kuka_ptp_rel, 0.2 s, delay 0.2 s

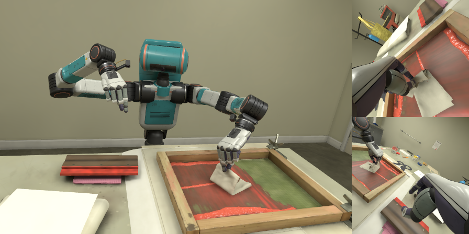R joints 119 64 -71 105 87 -75 37, 580 -240 207, 17 21 -96, 96 17 21, 21, tips 15 20 122, 15 75 123, 6 36 87, -9 31 78, -18 33 70. L joints 109 12 -71 30 98 -76 -58, 781 95 70, 19 9 -98, -33 94 2, 0, tips 16 -46 120, 18 -60 122, 7 -33 71, -8 -28 64, -17 -31 56. Torso joints 211. Camera 1465 -303 504, -90 26 -34, 24 96 10

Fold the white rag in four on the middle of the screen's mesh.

R: GRIP(20.7)
L: PTP_REL {A1 0.41, A2 -1.38, A3 -0.78, A4 -2.49, A5 -0.88, A6 -1.34, A7 -1.06}
L: SET_thumb({thumb_x 0.6, thumb_y -1.2, thumb_z -0.3})
